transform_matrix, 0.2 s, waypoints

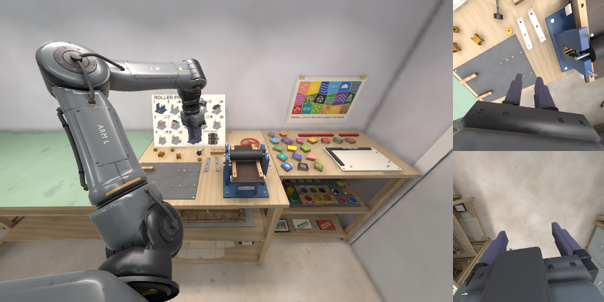R 420 -330 260, 0 0 -100, 0 -100 0, 94. L 105 693 235, 0 0 -100, 73 -68 0, 28. Base. Head 83 36. Camera 171 87 602, 10 80 -59, 99 -12 0
right matrix: 1.000 -0.001 0.001 0.420 -0.001 -1.000 0.001 -0.330 0.001 -0.001 -1.000 0.260; gripper: 0.094
left matrix: 0.682 0.732 0.002 0.105 0.732 -0.682 -0.004 0.693 -0.002 0.005 -1.000 0.235; gripper: 0.028
base: 0.000 0.000 0.000
head: 1.449 0.636

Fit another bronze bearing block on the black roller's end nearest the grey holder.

right matrix: 1.000 0.000 0.001 0.420 0.000 -1.000 0.000 -0.330 0.001 0.000 -1.000 0.260
left matrix: 0.788 0.616 0.001 0.068 0.616 -0.788 -0.005 0.724 -0.002 0.005 -1.000 0.226
head: 1.448 0.637
